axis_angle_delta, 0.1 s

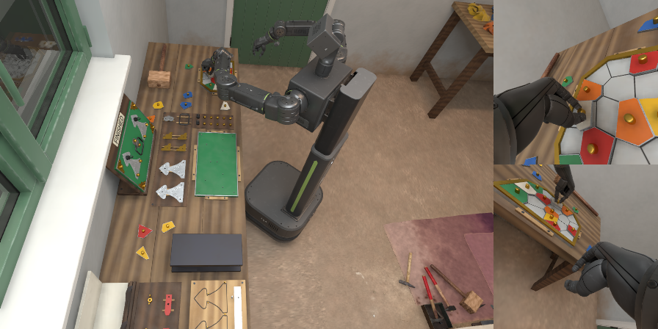R 541 -292 77, 0 1 -100, 85 53 1, 10, tips 13 24 104, 13 55 105, 5 37 62, -9 34 56, -18 33 50. L 671 -9 37, 4 -1 -100, -100 0 -4, 1, tips 13 -29 105, 13 -48 106, 6 -37 57, -8 -35 50, -18 -34 46. Base. Camera -271 1123 1251, 27 -51 -81, -79 -60 11

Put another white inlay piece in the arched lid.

right position: 0.0 0.0 0.0; gripper: 1.0; thumb: 0.0 0.0 0.0; index: 0.0 0.0 0.0; middle: 0.0 0.0 0.0; ring: 0.0 0.0 -0.1; little: 0.0 0.0 0.0
left position: 0.0 -0.2 -0.4; rotation: -0.67 -0.52 -0.53 0.3; gripper: 0.0; thumb: 0.0 -0.7 -0.2; index: 0.1 0.7 -0.2; middle: 0.0 0.0 -0.1; ring: 0.0 0.0 0.0; little: 0.0 0.0 0.0
base: 0.0 0.0 0.0
